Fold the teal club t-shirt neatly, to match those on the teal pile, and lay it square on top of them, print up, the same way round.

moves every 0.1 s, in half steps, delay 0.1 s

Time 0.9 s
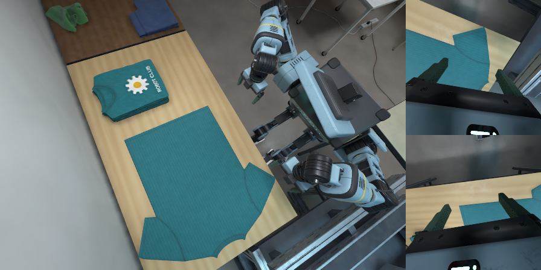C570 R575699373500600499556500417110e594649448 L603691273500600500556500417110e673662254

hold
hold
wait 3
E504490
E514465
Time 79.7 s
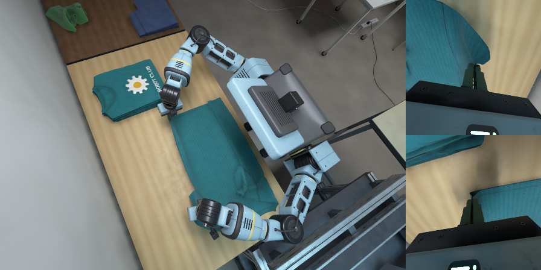C570 R482740355494600497588507547003e513680428 L523722239494600497402493480004e598687225

R519486511 L546466525501488503500e531482485
R519486511498500504500 L549468527499488502500
R521490511 L551474528499486502500
R521488511498500504500 L553476529500486504500
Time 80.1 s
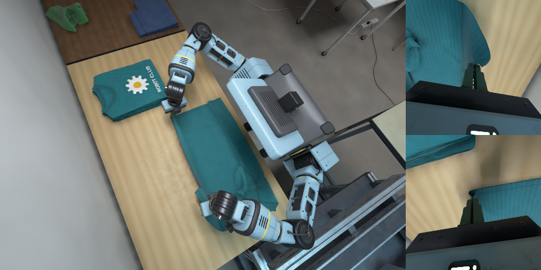C570 R487737357491600495588510546003e515679433 L533714245491600496405491470004e606684221

R522494514 L554482530501486503500
R523494512501500503500 L554484530501488503500
R521496511501500503500 L553490529499488502500
R519498511498500504500 L549496527499488502500e531492489
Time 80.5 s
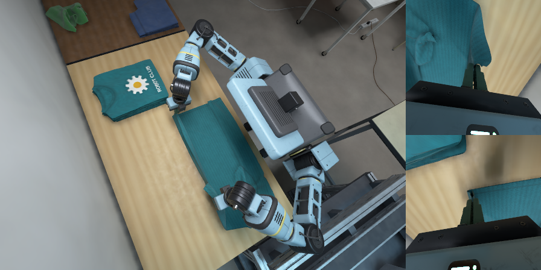C570 R492735360489599495588512546003e517678437 L545711251489599494409488461004e613682218

R518500510 L545498527501490503500e527492492
R516500509499500502500 L539500521501492503500e524494493
R512502507 L532502517500492500500
R509502505 L523504512500494500500
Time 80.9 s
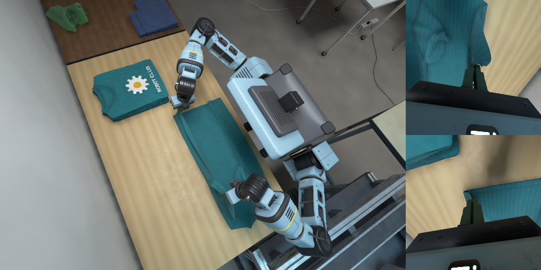C570 R495735362487599494588514546003e518679440 L554711256487599493412486454004e619681216

R506502506500500500500 L516504509500496500500
L509502505
hold
hold
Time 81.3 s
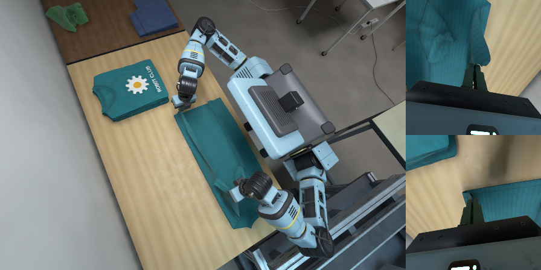C570 R496735363487599494588514546003e519679441 L557711257487599493413485452004e621681215

hold
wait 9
L498500499
R496500498 L496498498 B498500500
R493500496 L495500497 B496500500
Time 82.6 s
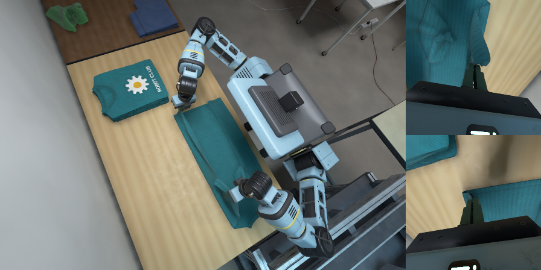C570 R496735363487599494588514546003e519679441 L557711257488599493413486452004e621681215

R491500495499500502500 L493500496 B495500500
R489500494 L489500494 B494500500
R486500492 L484500491 B492500500
R484500491e492506489 L482500490 B491500500
